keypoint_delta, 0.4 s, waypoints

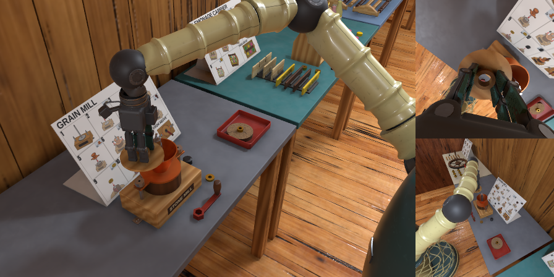R -170 631 726, 0 100 0, 16 0 99, 38. Base. Camera 903, 0 63 77, 100 0 0

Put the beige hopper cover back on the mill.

R523470576503500510499500491 B500500500
